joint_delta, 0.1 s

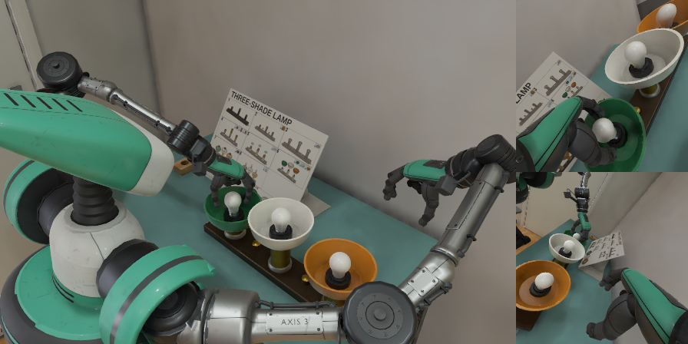R joints 108 57 -73 61 126 -98 -63, 539 -331 274, 2 14 -99, 18 97 14, 70, tips 15 5 124, 23 90 125, 6 89 125, -10 40 66, -21 39 60. L joints 149 46 -129 134 82 -47 62, 414 70 141, -1 1 -100, -88 47 1, 60, tips 15 -9 125, 24 -84 126, 6 -84 125, -10 -40 66, -21 -39 59. Torso joints 225. Base. Camera -134 -595 823, 57 59 -57, 71 -70 -1

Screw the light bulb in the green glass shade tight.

R499501500500500500499499t500500500m500500500l500500500 L468418565502453319834501t500500500i500500500m500500500r500500500l501500500 B500500500
